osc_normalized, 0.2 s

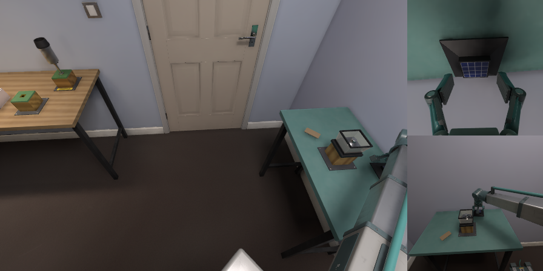R 927 -63 58, 30 -30 -91, 71 70 0, 76. Base. Camera 7 225 834, 43 45 -78, 72 -69 0

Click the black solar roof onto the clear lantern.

[0.010, -0.010, -0.064, 0.000, 0.000, 0.000, -0.58, 0.000, 0.000, 0.000]
